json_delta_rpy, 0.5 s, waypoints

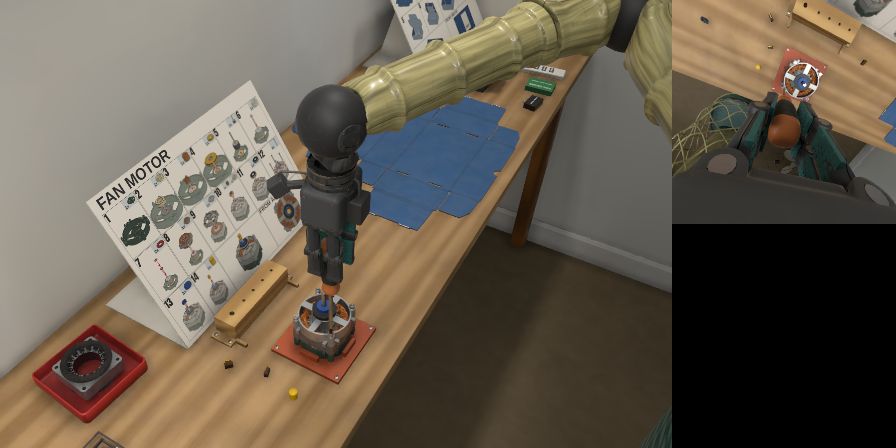R 607 -248 250, 1 0 -100, 8 -100 0, 27. Camera 277 323 921, 36 -64 -68, -87 -50 0

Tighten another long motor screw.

{"arm": {"position": {"x": 0.9, "y": 0.8, "z": -3.3}, "rotation": {"roll": 0.1, "pitch": 0.1, "yaw": -47.6}, "grip": 0.00}}
